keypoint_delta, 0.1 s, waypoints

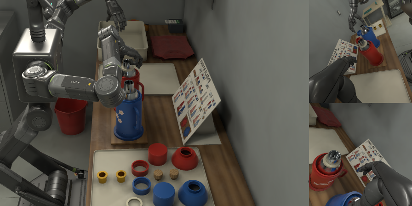R -88 843 1513, 1 100 1, 84 -1 55, 87, tips 15 -4 124, 24 98 126, 6 97 126, -10 40 65, -22 39 59. L -199 810 1921, 0 100 0, -51 0 86, 96, tips 15 30 112, 21 -123 113, 4 -123 114, -12 -124 110, -29 -119 90. Base. Camera 1181, 2 57 82, 100 -4 0

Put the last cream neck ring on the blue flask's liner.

R508505374507501498495500500t499500500i500499500m500500500r500500500l500500501 L500500501t500501500i500500500m500500500r500500500l500499499 B499500500
